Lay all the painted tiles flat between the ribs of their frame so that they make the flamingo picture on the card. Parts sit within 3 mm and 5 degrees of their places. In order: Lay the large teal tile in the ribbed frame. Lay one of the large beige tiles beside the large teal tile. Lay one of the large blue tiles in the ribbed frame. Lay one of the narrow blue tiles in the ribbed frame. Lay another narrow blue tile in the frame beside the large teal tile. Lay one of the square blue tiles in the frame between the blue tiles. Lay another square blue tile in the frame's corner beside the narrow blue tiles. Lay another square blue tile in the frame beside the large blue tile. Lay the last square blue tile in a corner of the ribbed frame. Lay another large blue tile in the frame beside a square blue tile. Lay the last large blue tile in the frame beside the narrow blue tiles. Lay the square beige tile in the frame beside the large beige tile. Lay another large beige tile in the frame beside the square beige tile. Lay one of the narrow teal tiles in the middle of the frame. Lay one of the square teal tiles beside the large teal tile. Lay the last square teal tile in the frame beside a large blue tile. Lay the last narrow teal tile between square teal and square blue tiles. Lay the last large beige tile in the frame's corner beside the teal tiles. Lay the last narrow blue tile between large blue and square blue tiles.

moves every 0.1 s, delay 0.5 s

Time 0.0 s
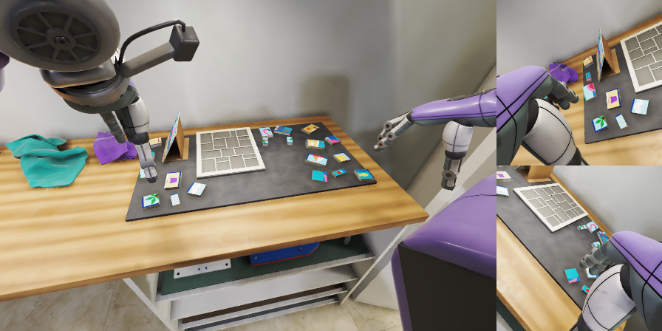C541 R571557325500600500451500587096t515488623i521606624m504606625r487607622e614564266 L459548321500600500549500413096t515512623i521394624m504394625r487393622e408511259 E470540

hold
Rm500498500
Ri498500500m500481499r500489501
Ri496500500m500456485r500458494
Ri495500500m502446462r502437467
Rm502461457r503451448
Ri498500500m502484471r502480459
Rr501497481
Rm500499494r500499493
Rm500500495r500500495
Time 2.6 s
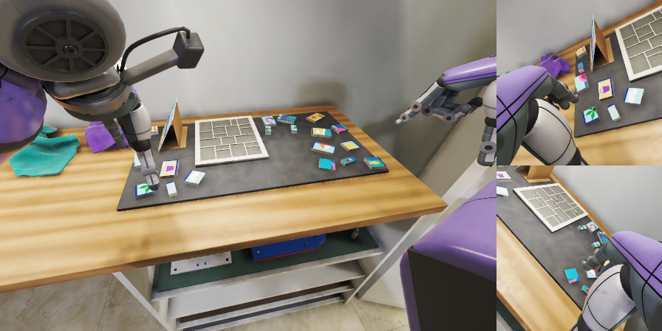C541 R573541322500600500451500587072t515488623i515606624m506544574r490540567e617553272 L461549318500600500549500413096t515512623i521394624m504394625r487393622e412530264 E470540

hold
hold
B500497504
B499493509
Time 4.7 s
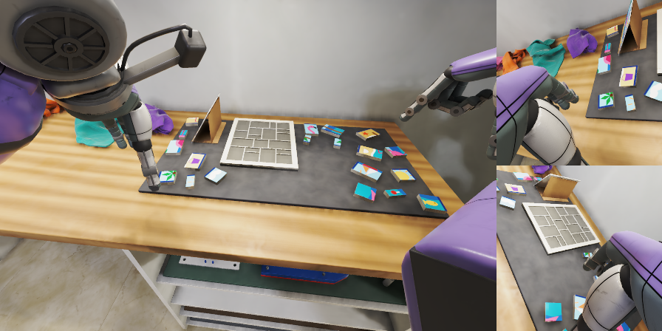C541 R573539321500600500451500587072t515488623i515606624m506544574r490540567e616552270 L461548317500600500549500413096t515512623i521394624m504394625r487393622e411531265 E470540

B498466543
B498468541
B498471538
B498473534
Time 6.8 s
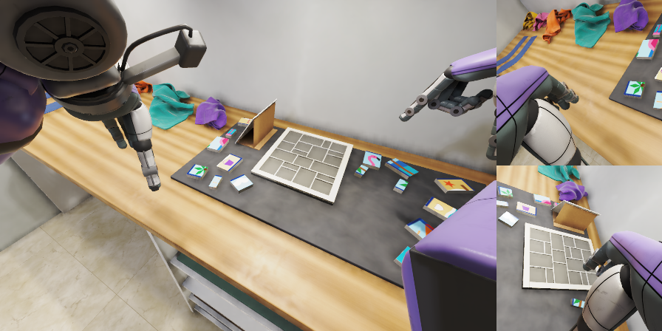C541 R573539321500600500451500587072t515488623i515606624m506544574r490540567e617552273 L461548317500600500549500413096t515512623i521394624m504394625r487393622e412531264 E470540

E437499
hold
hold
hold
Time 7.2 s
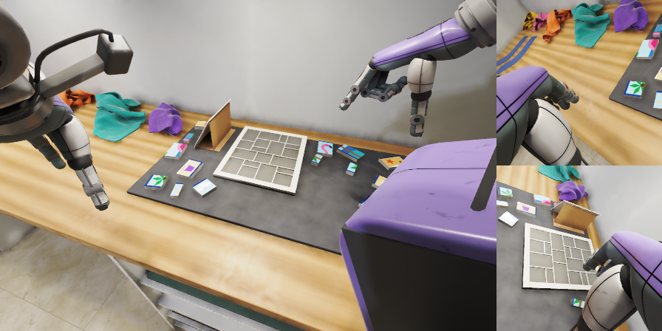C541 R542539340500600500427500568072t515488623i515606624m506544574r490540567e598552308 L437548301500600500574500432096t515512623i521394624m504394625r487393622e407531235 E452540

hold
hold
hold
hold
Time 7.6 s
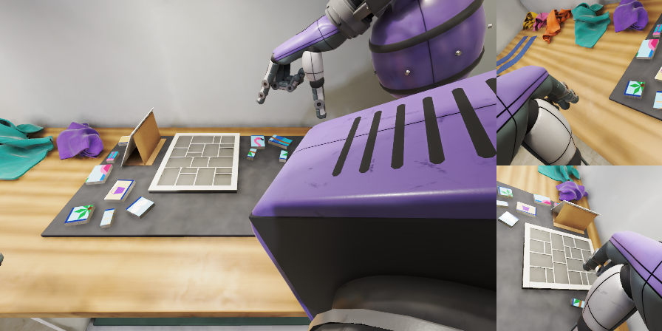C540 R519539346500600500414500551072t515488623i515606624m506544574r490540567e581552327 L424549287500600500586500449096t515512623i521394624m504394625r487393622e408531216 E440540

Re505497497
Re510492494
Re514490491
Re513489491
Re512488491
Re513488490
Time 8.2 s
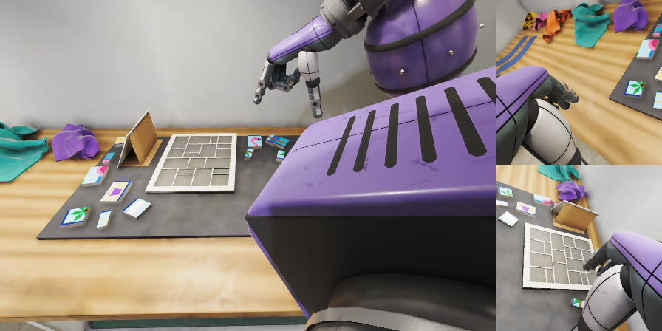C540 R518539347500600500413500550072t515488623i515606624m506544574r490540567e580552328 L424549286500600500587500450096t515512623i521394624m504394625r487393622e408531215 E439540

Re512486490
Re513487489
Re511488490
hold
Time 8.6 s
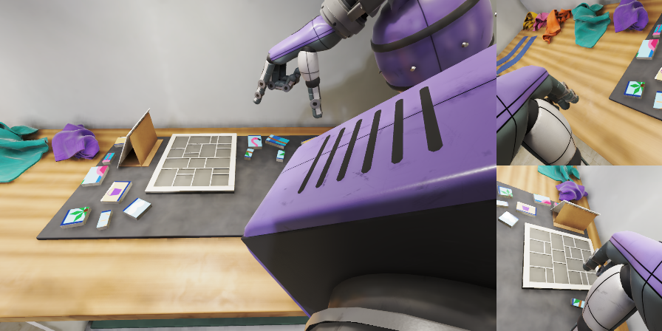C540 R518539347500600500414500550072t515488623i515606624m506544574r490540567e585548324 L424548286500600500587500450096t515512623i521394624m504394625r487393622e408531215 E439540

hold
R501505505500497500500t500501500i500499500
R502511511501492500500t500506502i500494502
R503519520502486501500t500511501i500489501
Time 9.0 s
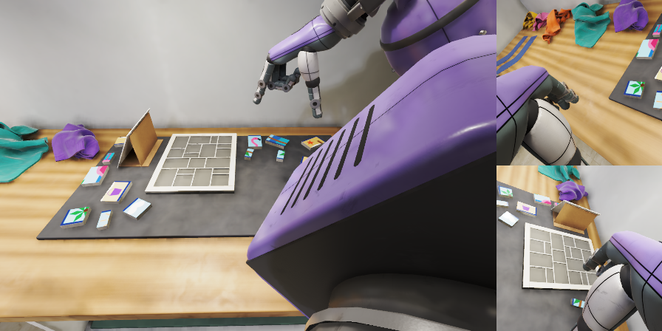C540 R518539347500600500413500550072t515488623i515606624m506544574r490540567e590542320 L424549286500600500587500450096t515512623i521394624m504394625r487393622e408531215 E439540

R504527529503480501500t500514500i500485498
R506534537503474500500t500511497i500489495
R507540542504470500500t500509493i500490488
R507541544505469501500t500511486i500490485
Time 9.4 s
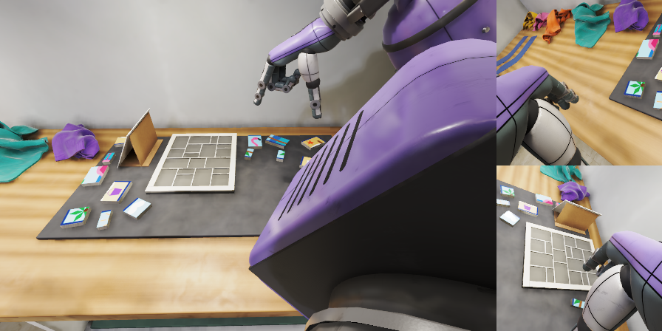C540 R518541348500600500412500547070t515489623i515604624m506544574r490540567e592541318 L424548286500600500587500450096t515512623i521394624m504394625r487393622e409531215 E439540

R507542545505469501500t501510486i500496493
R507541544505470501500t500504491i500498494
R507541544505469501500t499502498i500498499r500500499
R507539542504470501500t500505500i501493498m500500498r500501498
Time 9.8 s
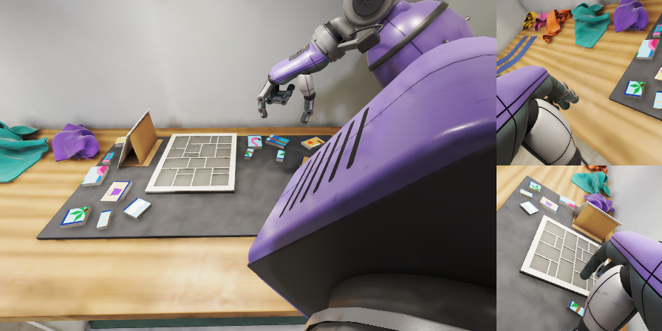C540 R520553362499600503401498516046t515504623i515587621m506544574r490540567e592544317 L424548286500600500587500450096t515512623i521394624m504394625r487393622e408531215 E439540

R507538541504472502500t500501499i500500499m501500500r500501500
R506533535504476502500m500500501r500500501
R506527528503481501500m500500501
R505519520503488500500
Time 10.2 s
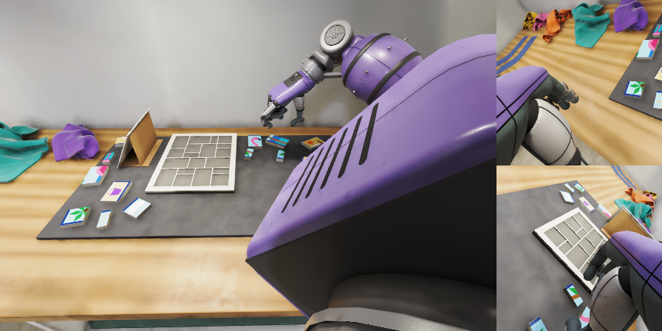C540 R523571380494600508404497471032t516515608i516579609m506544574r490540566e585543325 L424548286500600500587500450096t515512623i521394624m504394625r487393622e408531215 E439540

R502512512503494500500
R501508505501497500500
R501505502
R500503501
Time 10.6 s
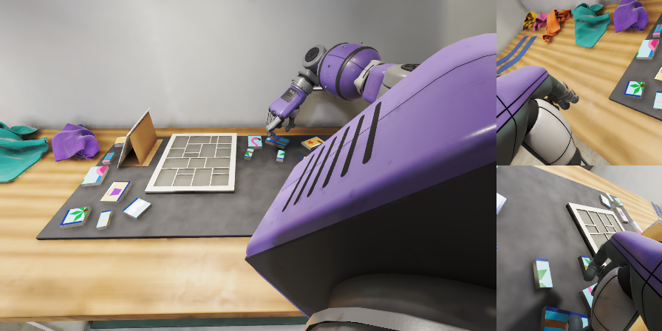C540 R525586396488599508423495437030t516516608i516578608m506544574r490540566e568534340 L424548286500600500587500450096t515512623i521394624m504394625r487393622e408531215 E439540

R500502500
hold
hold
hold
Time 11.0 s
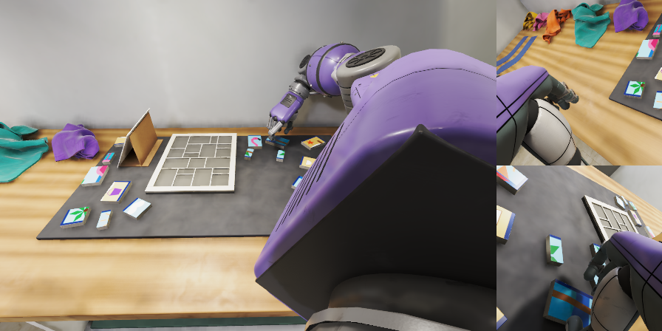C540 R526592400487599509429497429030t516516607i516579608m506544574r490540566e553530346 L424548286500600500587500450096t515512623i521394624m504394625r487393622e408531215 E439540

R499502500
R497504501
R497504501
R498505500501500500500
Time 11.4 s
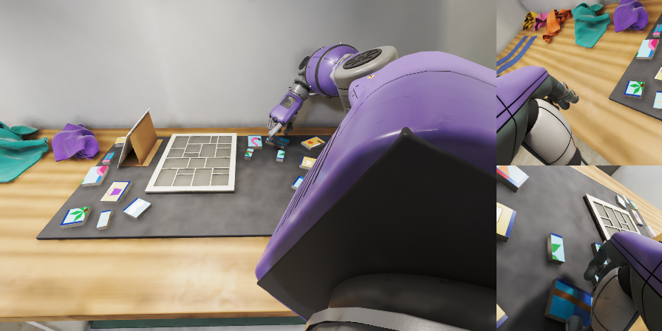C540 R526592400487599509429497430030t516516607i516579608m506544574r490540566e552531346 L424548286500600500587500450096t515512623i521394624m504394625r487393622e408531215 E439540

R500505500
R501505500
R500505500
R500505500
R500505500
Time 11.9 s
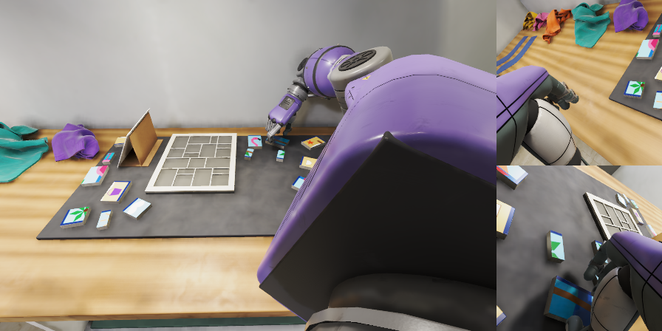C540 R525594401487599509429497430030t516516607i516579608m506544574r490540566e551531346 L424548286500600500587500450096t515512623i521394624m504394625r487393622e409531215 E439540

R500505500
R500505500
R500505500
R500500500
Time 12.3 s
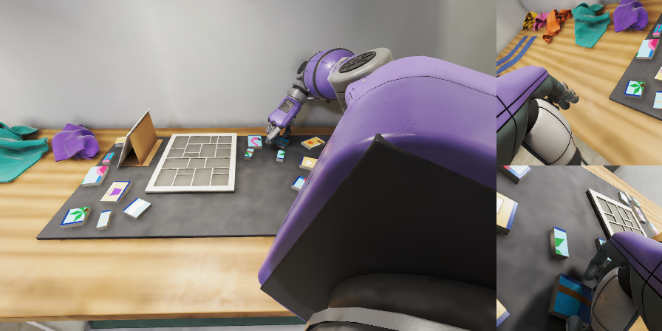C540 R525596401487599510429498430030t516516607i516579608m506544574r490540566e551532347 L424548286500600500587500450096t515512623i521394624m504394625r487393622e409531215 E439540

Rt500499500
hold
hold
hold
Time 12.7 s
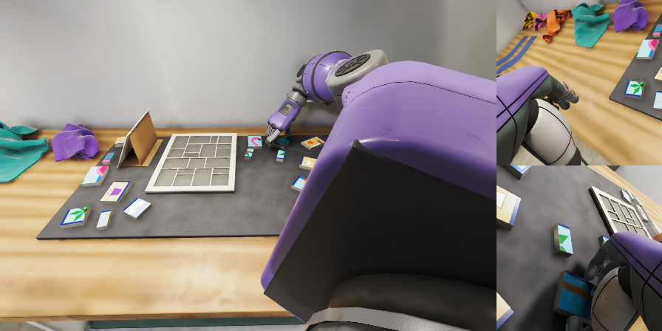C540 R525598401487599510429498430030t516516607i516579608m506544574r490540566e550532347 L424548286500600500587500450096t515512623i521394624m504394625r487393622e409531215 E439540

hold
hold
R500499500500502500500
hold
R500499499499501500500
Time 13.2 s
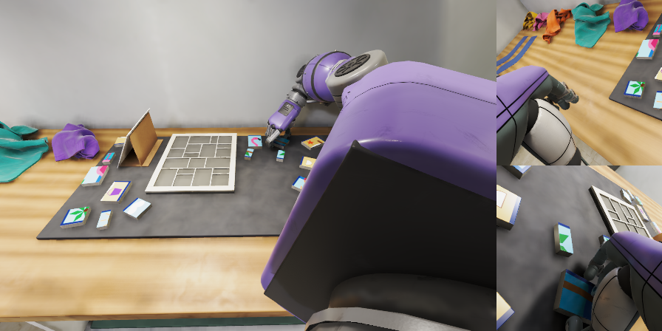C540 R525598401487599510429498430031t516515607i516579608m506544574r490540566e550532347 L424548286500600500587500450096t515512623i521394624m504394625r487393622e408531215 E439540

R500499500
R500499500
hold
hold
hold
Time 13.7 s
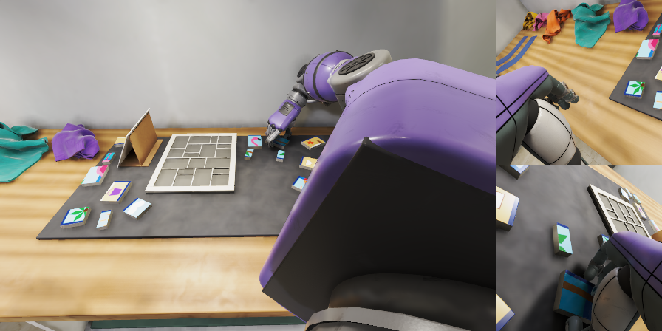C540 R525598401487599510428498431031t516515607i516579608m506544574r490540566e551532346 L424548286500600500587500450096t515512623i521394624m504394625r487393622e408531215 E439540

Rt500503499i500497500
Rt501508499i501492500
Rt501506500i500499500
Rt500503500i500498499m500500498r500500498
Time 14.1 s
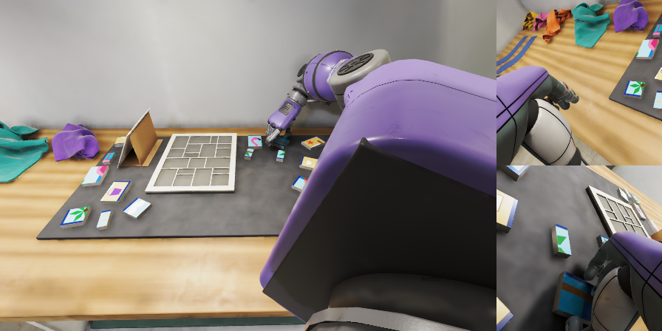C540 R525597400487599509428497431031t516515607i516579608m506544574r490540566e551532347 L424548286500600500587500450096t515512623i521394624m504394625r487393622e408531215 E439540

Rt500502499i501497498m500500497r500500497
R500497500t500502499i501495499m500500497r500500497
R500493500500501500500m500500497r500500497
R498487500500502500500t500503499m500500497r500500497
R496483500500504500500t500504499i500496499m500500497r500500497
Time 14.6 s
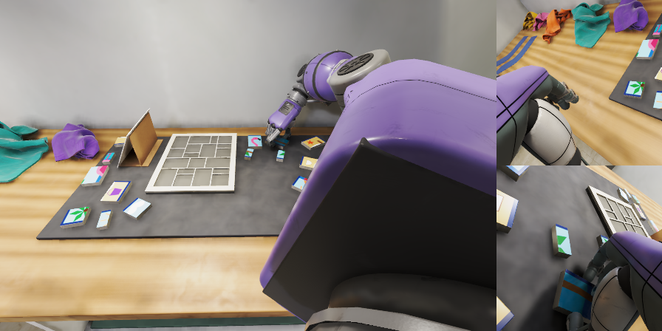C540 R525597400487599509428497431026t516519607i516576608m506544574r490540566e551532347 L424548286500600500587500450096t515512623i521394624m504394625r487393622e408531215 E439540

R491483500500511500500m500500497r500500497
R484486499500518500500
R476491499500526500500m500500497r500501498
R470496500500533500500
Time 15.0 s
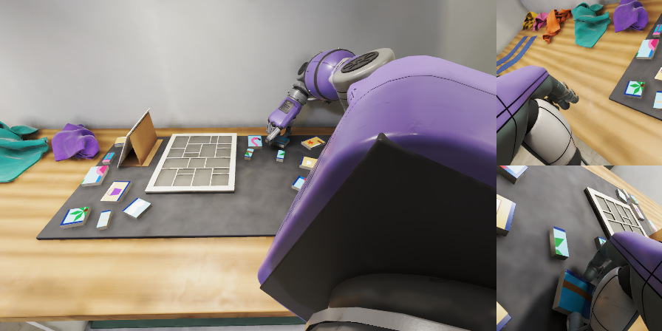C540 R525595400488599509427497432026t516519606i517575608m506544570r490540562e552532346 L424548286500600500587500450096t515512623i521394624m504394625r487393622e409531215 E439540

R467498500500537500500
R465498500501538500500m500501499r500501499
R465499500501539501500
R466500500500538501500
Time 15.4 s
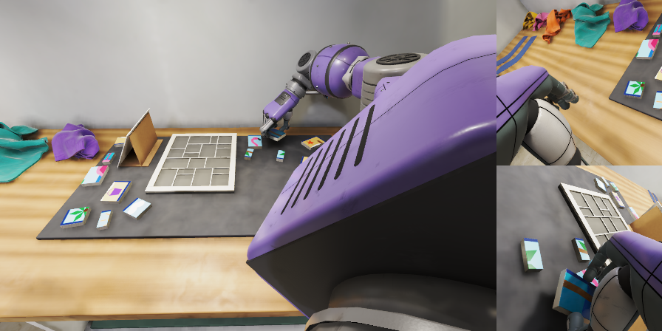C540 R520589400490599511415498448025t516519606i516575608m506544567r490540559e561531343 L424548286500600500587500450096t515512623i521394624m504394625r487393622e408531215 E439540

R467500500500537501500
R467501499500536500500
R467501500500536500500
R468502501500536500500
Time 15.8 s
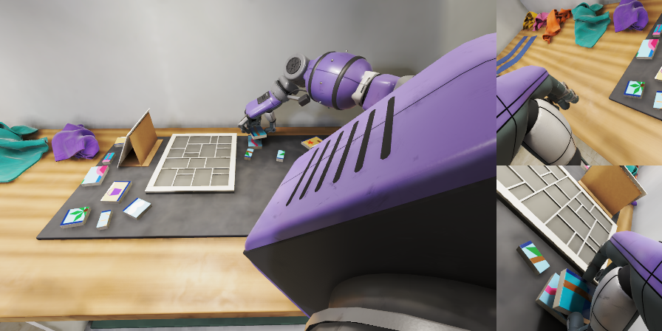C540 R505588401499599516400498506026t516519606i516575608m506545564r490542557e573538336 L424548286500600500587500450096t515512623i521394624m504394625r487393622e408531215 E439540

R467501501500537500500
R466501501501538500500
R466500502501539500500e444481517 Le500501500
R468500502500539500500e439486513
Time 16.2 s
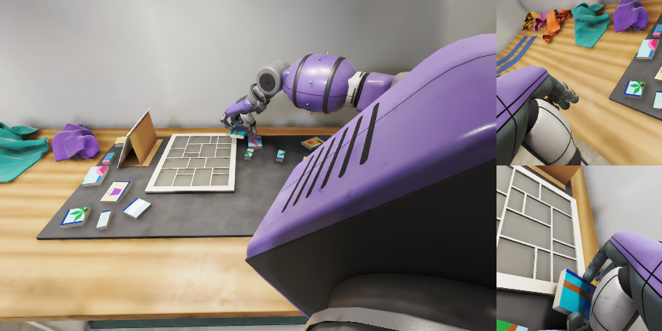C540 R493588401506599514414498551026t516519606i516575608m506545564r490542557e571536338 L424548286500600500587500450096t515512623i521394624m504394625r487393622e408531215 E439540

R468501501500537500500
R470500501501535499500
R474501501500530499500
R481503501500522500500
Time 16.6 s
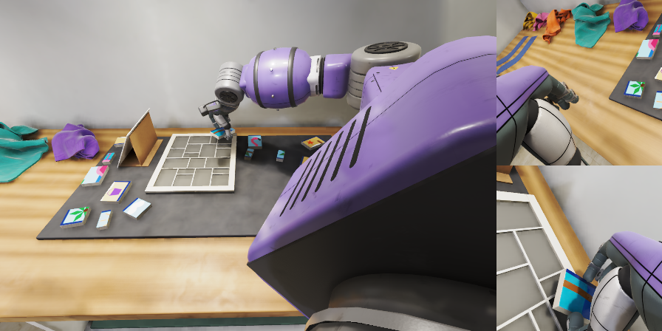C540 R477588402513599509460497592026t516519606i516575608m506545564r490542557e549525347 L424548286500600500587500450096t515512623i521394624m504394625r487393622e409531215 E439540

R488504500500513500500
R495505500500506500500
R499505500
R500505500501500500500
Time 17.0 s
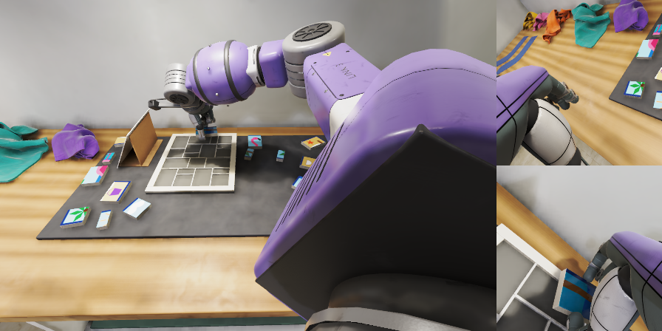C540 R464588402516599501510498600026t516519606i516575608m506545564r490542557e522522349 L424548286500600500587500450096t515512623i521394624m504394625r487393622e409531215 E439540

R500504500
hold
R500501500
hold
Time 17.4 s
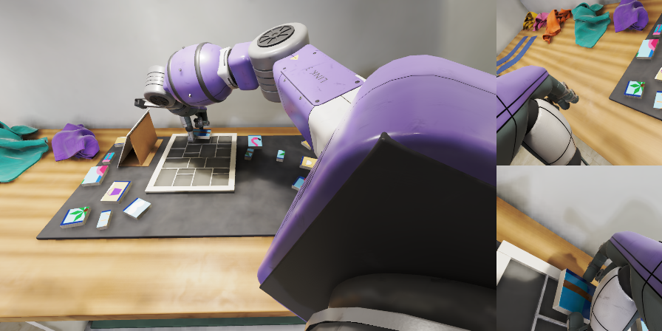C540 R461591402516599498523498597026t516519606i516575608m506545564r490542557e514523347 L424548286500600500587500450096t515512623i521394624m504394625r487393622e409531215 E439540

hold
R498502500499498498500
R497505500499497497500
R497506500
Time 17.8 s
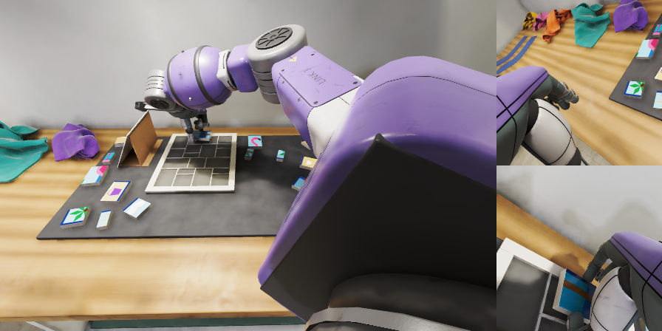C540 R461592402516599499522497597026t516519606i516575608m506545564r490542557e514523347 L424548286500600500587500450096t515512623i521394624m504394625r487393622e409531215 E439540

R499505500500499499500
R500504500
R500503500
R500502500
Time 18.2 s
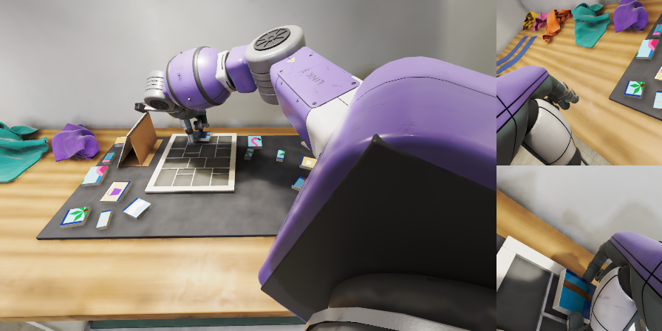C540 R460592402518598499520498598026t516519606i516575608m506545564r490542557e513524347 L424548286500600500587500450096t515512623i521394624m504394625r487393622e408531215 E439540

hold
hold
Rt500502500i501498500
Rt500501500i500500501
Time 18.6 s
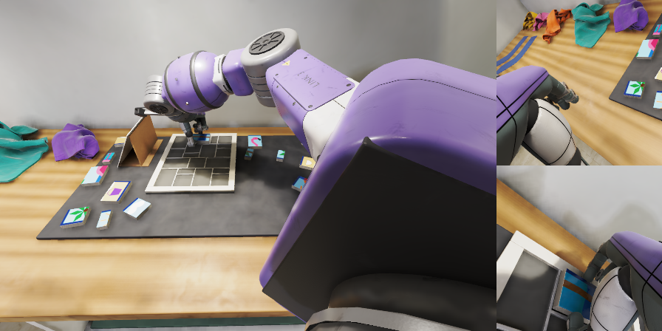C540 R460595402519598499519497598026t516519606i516575608m506545564r490542557e512525347 L424548286500600500587500450096t515512623i521394624m504394625r487393622e409531215 E439540

Rt499499500i500501500
Rt499498500i500502500
Rt499498501i500503500
hold
Rt500499500i499502500
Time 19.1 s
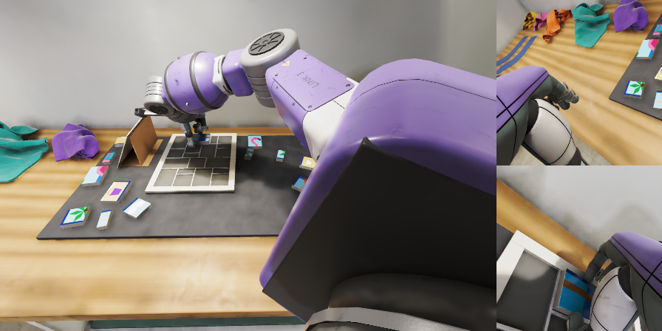C540 R460595402519598499519497598026t516519606i516575607m506545564r490542557e512525347 L424548286500600500587500450096t515512623i521394624m504394625r487393622e409531215 E439540

hold
Rt500498500i499501500
Rt501499500
R500499500i499501501
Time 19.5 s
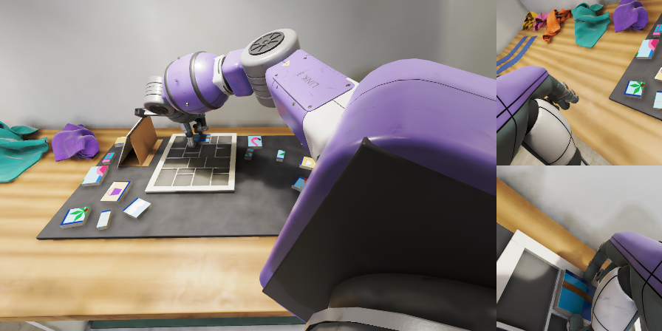C540 R460595402519598499519497598029t515517607i516576607m506545564r490542557e512525347 L424548286500600500587500450096t515512623i521394624m504394625r487393622e409531215 E439540

R500497501
R501494501i500500501
R503491500i500499500m500499504r500499504
R511490500500498501500m500499507r500499505
R522491500500495502500m500499507r500499506
R537493499500492502500m500500505r500499505
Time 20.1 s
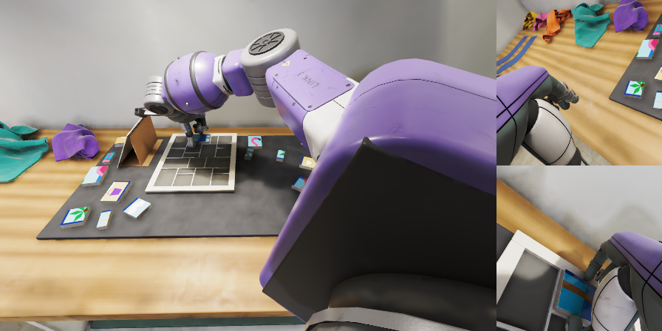C540 R460595402519598499519497598031t516516607i516579608m506545564r490542557e512525347 L424548286500600500587500450096t515512623i521394624m504394625r487393622e409531215 E439540

R549496498500489503500m500500503
R557499498500487503500m500500502
R561500498499486504500r500500501
R560500497499487504500
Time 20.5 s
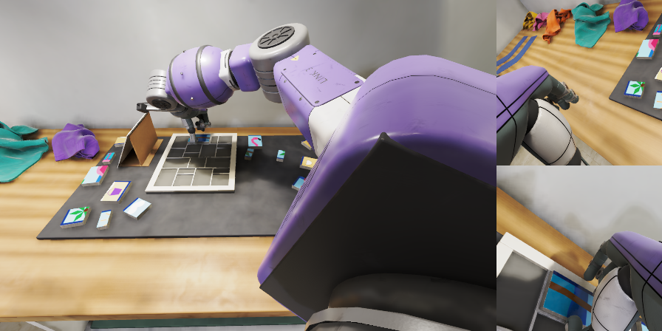C540 R463591402519598499517497598030t516516607i516578608m506544570r490541561e515523348 L424548286500600500587500450096t515512623i521394624m504394625r487393622e409531215 E439540

R561501497499487503500
R561501498499487503500e564532465
R563501499499487504500
R564500499499487503500
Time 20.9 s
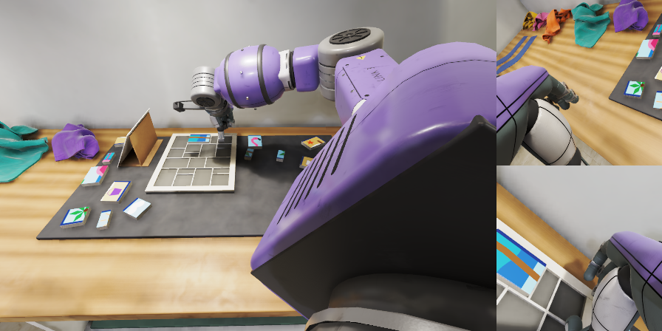C540 R485589401514599503500497600030t516516607i516578608m506543574r490540565e542524348 L424548286500600500587500450096t515512623i521394624m504394625r487393622e408531215 E439540

R560500499499487503500
R562501499499486503500
R561501498498486503500e525511465
R553501498498488503500e517506474
